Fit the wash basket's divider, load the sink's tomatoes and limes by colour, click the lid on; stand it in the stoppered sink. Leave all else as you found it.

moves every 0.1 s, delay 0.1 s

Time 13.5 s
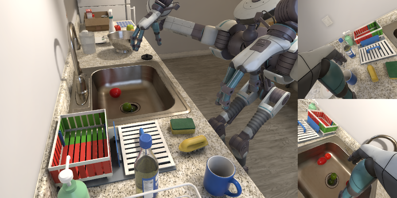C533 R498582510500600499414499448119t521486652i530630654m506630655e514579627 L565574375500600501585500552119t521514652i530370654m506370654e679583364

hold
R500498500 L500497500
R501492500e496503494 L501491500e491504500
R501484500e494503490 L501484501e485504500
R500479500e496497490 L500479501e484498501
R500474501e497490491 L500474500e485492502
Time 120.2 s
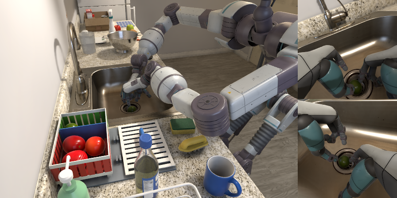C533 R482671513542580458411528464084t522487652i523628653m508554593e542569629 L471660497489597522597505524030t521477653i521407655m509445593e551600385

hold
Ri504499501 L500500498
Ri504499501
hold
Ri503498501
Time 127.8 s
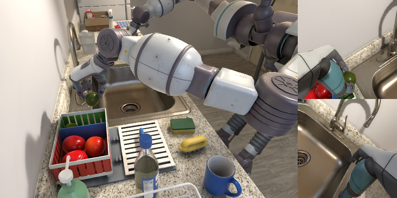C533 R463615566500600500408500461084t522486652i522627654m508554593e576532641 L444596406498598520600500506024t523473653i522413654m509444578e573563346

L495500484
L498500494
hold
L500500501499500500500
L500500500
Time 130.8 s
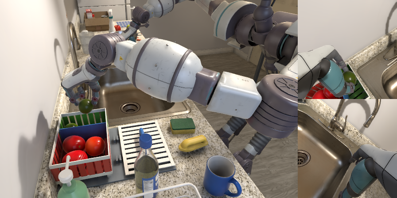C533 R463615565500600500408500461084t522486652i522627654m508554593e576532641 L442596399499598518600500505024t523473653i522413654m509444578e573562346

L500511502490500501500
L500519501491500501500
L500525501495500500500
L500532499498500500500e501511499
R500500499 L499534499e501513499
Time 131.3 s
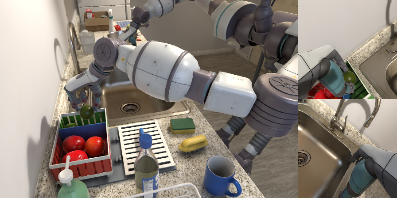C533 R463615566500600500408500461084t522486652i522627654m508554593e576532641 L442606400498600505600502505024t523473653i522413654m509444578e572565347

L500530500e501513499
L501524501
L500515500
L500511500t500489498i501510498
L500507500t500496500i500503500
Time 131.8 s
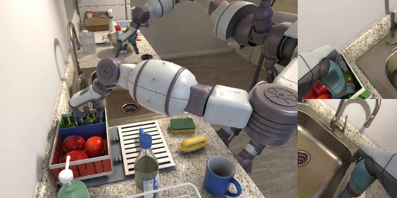C533 R463615565500600500408500461084t522486652i522627654m508554593e576532641 L442619399497600505600502505024t523473653i522413654m509444578e573570346

Lt500501500i500499500
hold
Lt500501500i500499500
hold
Lt500503500i499497500
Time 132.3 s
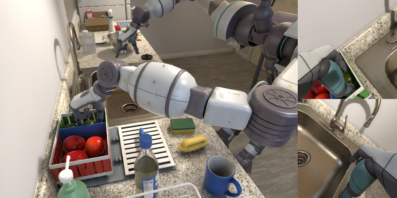C533 R463615565500600500408500461084t522486652i522627654m508554593e576532641 L442620400497600505600502505027t523475653i522411655m509444578e573571346

hold
hold
hold
hold
hold
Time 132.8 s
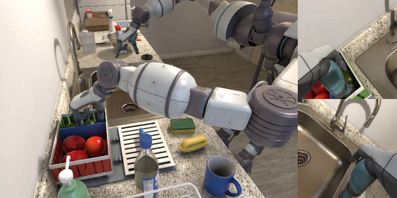C533 R463615565500600500408500461084t522486652i522627654m508554593e576532641 L442620399497600505600502505032t523478653i522408655m509444578e573571346

hold
hold
L500500501
hold
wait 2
L500494500
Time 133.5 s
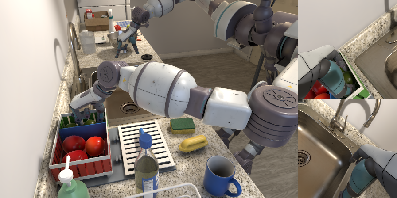C533 R463615565500600500408500461084t522486652i522627654m508554593e576532641 L442620400497600505600502505032t523478653i522408655m509444578e573571346

L500486500
L501474500t500499500m500501503
L503466501499501500500t499499500m500501507e499481500
L512463503499502500500i500499500e505479495
L524466506499503499500m500500507e513482489
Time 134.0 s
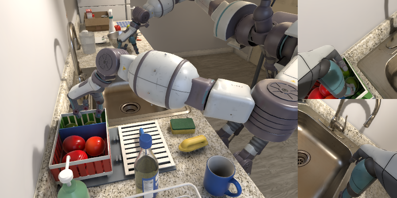C533 R463615566500600500408500461084t522486652i522627654m508554593e576532641 L444606400497600504600503504030t522477653i522408655m509445584e573564345

L532474507499504499500t499500500m500500507e518487485
L534479508499505499500m500500507e517489486
L526487506499504499500
L516491504499503499500
L507497503m500500501
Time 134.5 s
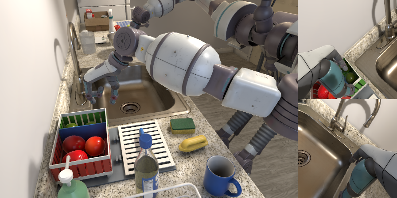C533 R463614565500600500408500461084t522486652i522627654m508554593e576532641 L459596403498600502600502497031t522477653i522407655m509445592e581559339

hold
hold
L500500499
hold
hold
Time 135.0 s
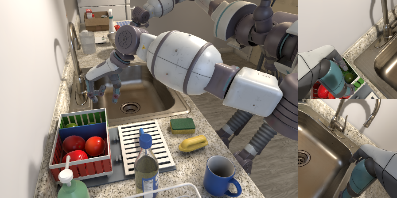C533 R463615565500600500408500461084t522486652i522627654m508554593e576532641 L459596404499600502600501496031t522477653i522407655m509446592e581559339

hold
hold
hold
hold
hold
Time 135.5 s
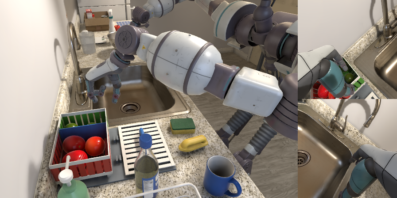C533 R463615565500600500408500461084t522486652i522627654m508554593e576532641 L459596404499600502600501496031t522477653i522407655m509446592e581559339

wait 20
Lt500505501i500494501m499499505
Lt499516502i502481502m498495527
Lt500528501i505473501m497468553
Lt501526499i505472498m498439555
Lt501521496i503482496m499430534
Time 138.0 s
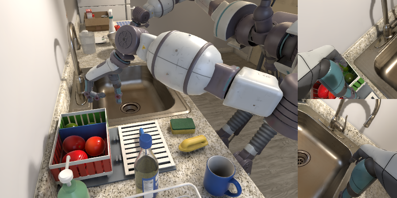C533 R463615565500600500408500461084t522486652i522627654m508554593e576532641 L459596404499600502600501496083t521503655i526379656m507419644e581559339

Lt500511497i504491498m499460512
Lm500478500
hold
hold
Rm500500501
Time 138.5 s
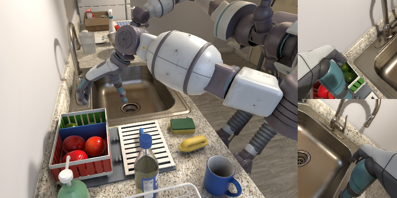C533 R463615565500600500408500461084t522486652i522627654m508554593e576532641 L459596404499600502600501496119t521514652i530371654m506371655e581559339

Ri502503499m499502514
Ri505503500m498515539
Ri507503500m497551556
Ri506503500m498566547
Rm499554522
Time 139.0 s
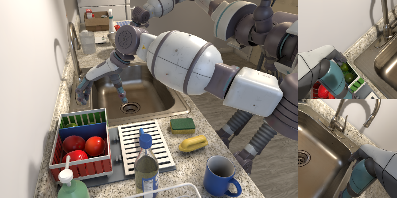C533 R463615565500600500408500461106t522486652i529630653m505596651e576532641 L459596404499600502600501496119t521514652i530371654m506370655e581559339

Rm500533504
Rm500515499
hold
hold
hold
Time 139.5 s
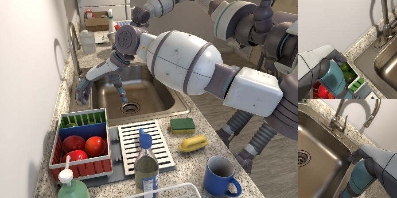C533 R463615565500600500408500461119t522486652i530630653m505630654e576532641 L459596404499600502600501496119t521514652i530371654m506370655e581559339

hold
R503500504500502500500t500506501i500495501m500498500 L505499498500498500500t500493502i500504501m500501500
R507500508500503500500t500510501i500491501m500494500 L511498495500495500500t500490502i500508501m500505500
R514500516501506501500t500512501i500489501m500491500 L521497490500492500500t500487501i500511501m500508500
R520500523501509501500t500511500i500489500m500490500 L529499487500489500500t500488500i500511500m500510500
R526499529500512500500t500511500i500490500m500489500 L536505483500485499500t500491500i500510500m500511500e525496484
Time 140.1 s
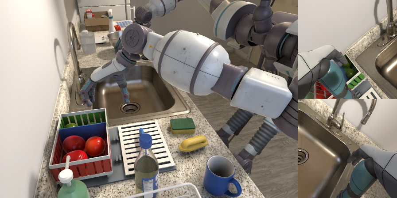C533 R468615572500600500405500469100t522499653i530617655m505621654e583524641 L467596400498600502600501508100t521500654i530383655m506378655e588558334

R530500534500513500500t500511500i500489500m500489500 L540512481499483499500t500491500i500510500m500511500
R531501537500514500500t500511500i500489500m500489500 L541518481499482499500t500490500i500510500m500511500
R531501537500514499500t500511500i500489500m500489500e536477495 L539523482499483499500t500489500i500511500m500511500
R530501536500514499500t500511500i500489500m500489500e536482496 L535522484499484499500t500490500i500511500m500511500
R529501535501514500500t500510500i500489500m500489500e534485495 L530520486499486498500t500491500i500511500m500512500
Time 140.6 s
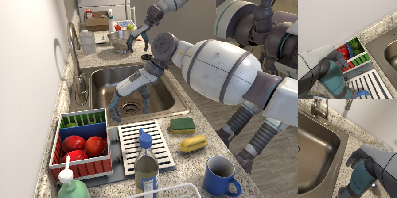C533 R485615591500600499400500495067t522515653i530601655m506604654e602510638 L488605390498600501592501539068t521486654i530399655m506395655e602561326

R527501532501512500500t500509500i500489500m500489500e531488495 L521514490499490498500t500491500i500511500m500512500
R522501527501510499500t500509500i500489500m500488500 L513509494500494499500t500492500i500511500m500512500
R515501519501508499500t500509500i500495500m500488500 L505504498t500491500i500506500m500511500
R508501511501505499500t500507500i500495500m500495500 Lt500492500i500505500m500505500
R504501505t500502500m500496500 Lt500497500m500504500
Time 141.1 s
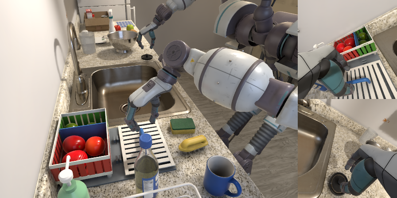C533 R495616603500600500401500512039t522529653i530588655m506587654e614506636 L495609387499600500588500548041t521473654i529412655m506412655e606562324

Rt500498500i500499500m501500500 Lt500501500m500501500
R500500500500500500500t500502500i500497500m500497500 Lt500497499i500504499m500503499
Rt500501500i500499500m500499500 Lt500498500i501500500m500501500
R500501500t500503500i500498500
R499506499i500501500 Li500498500
R498512499
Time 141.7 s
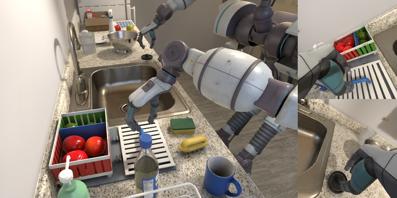C533 R496616604500600500401500512035t522530653i530584655m506585654e615505636 L494609387500600500588500548036t521470653i530415655m506414655e606562324

R497518500
R498522500
R499521499
R499517500
R500514500
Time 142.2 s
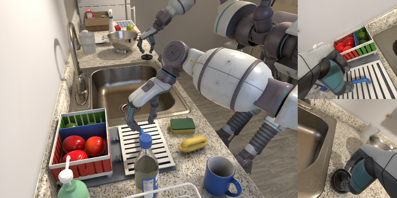C533 R495625603500600500401500512034t522531653i530585655m506586654e610512640 L494609387500600500588500548036t521470654i530414654m506414655e606562324

R500511500
R500506500
R500502500
hold
Rt500502500i500498500m500498500
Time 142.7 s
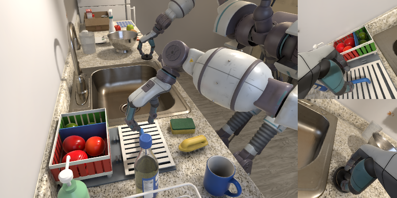C533 R495630603500600500401500512034t522531653i530585655m506586654e609515641 L494609387500600500588500548036t521470654i530414654m506414655e606562324

Rt500505500i500495500m500495500
Ri500495500
Rt499505500i500495500m500495500
Rt499504500i500494500m500495500
Rt500504500i500495500m500495500
Rt500505500i500494500m500495500
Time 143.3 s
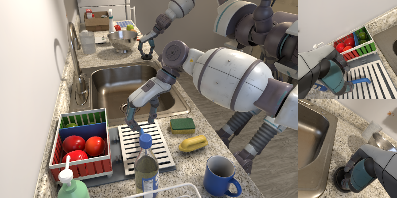C533 R495630603500600500401500512022t521537653i530579655m506579654e609515641 L494609387500600500588500548036t521470654i530414654m506414655e606562324

Rt500505500i500494500m500495500
Rt500501500i500499500m500499500
Rt501509497i500495498m500497498
Rt502518494i500490496m500495497
Rt502524491i500485494m501492496
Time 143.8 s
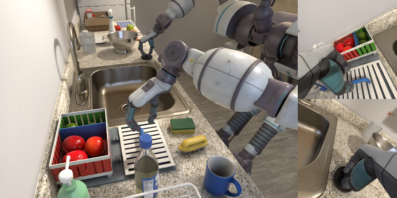C533 R495630603500600500401500512015t522539653i530574655m506576655e609515641 L494609387500600500588500548036t521470654i530414654m506414655e606562324

Rt502523492
Rt501516495i499489496m501493497
Rt501515496i499490497m500493498
hold
hold
